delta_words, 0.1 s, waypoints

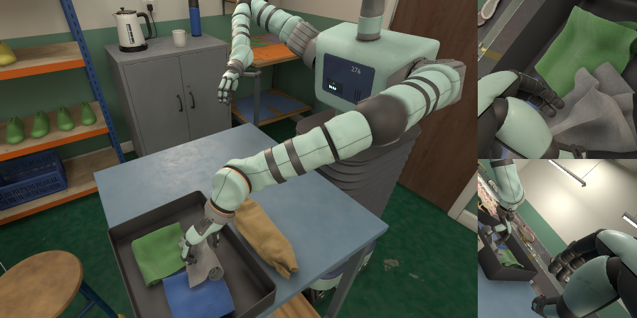R -45 372 804, -21 81 -55, -27 -59 -76, 30, tips 13 18 104, 17 61 105, 3 61 105. L -86 541 364, 8 100 4, 85 -9 52, 47, tips 13 -10 104, 18 -69 106, 3 -69 105. Base. Camera 576, -1 60 80, 100 1 0

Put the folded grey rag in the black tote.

R right 0 close 1t500500500i500500500m500501500 L right 2 away 1 tipleft 1 open 1t500500500i500500499m500499500 B500500500
